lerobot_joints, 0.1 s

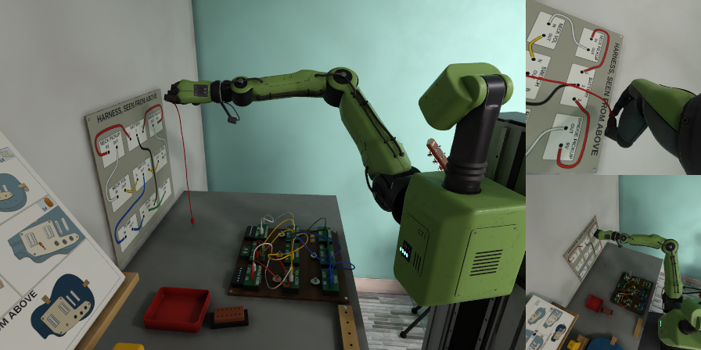R joints -10 131 83 -8 63, 628 -542 1238, 67 -71 -22, 74 61 28, 0, tips 20 35 107, 19 54 108, 7 45 63, -10 43 55. Torso joints 515. Base. Camera 525 521 1412, -15 -91 -38, -99 17 -2
{"j1.pos": -10.1, "j2.pos": 131.1, "j3.pos": 83.1, "j4.pos": -8.1, "j5.pos": 63.0, "grip.pos": 0, "thumb_x.pos": 19.6, "thumb_y.pos": 35.0, "thumb_z.pos": 106.6, "index_x.pos": 18.7, "index_y.pos": 54.2, "index_z.pos": 108.4, "middle_x.pos": 6.7, "middle_y.pos": 45.0, "middle_z.pos": 62.6, "ring_x.pos": -9.9, "ring_y.pos": 43.0, "ring_z.pos": 55.2, "t1.pos": 514.7, "forward.pos": 0.0, "left.pos": 0.0, "turn_left.pos": 0.0}

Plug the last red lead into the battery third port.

{"j1.pos": -10.6, "j2.pos": 131.3, "j3.pos": 84.2, "j4.pos": -8.4, "j5.pos": 67.6, "grip.pos": 0, "thumb_x.pos": 21.2, "thumb_y.pos": 45.3, "thumb_z.pos": 101.5, "index_x.pos": 21.3, "index_y.pos": 44.3, "index_z.pos": 102.6, "middle_x.pos": 6.7, "middle_y.pos": 45.1, "middle_z.pos": 62.6, "ring_x.pos": -9.9, "ring_y.pos": 43.1, "ring_z.pos": 55.2, "t1.pos": 514.7, "forward.pos": 0.0, "left.pos": 0.0, "turn_left.pos": 0.0}
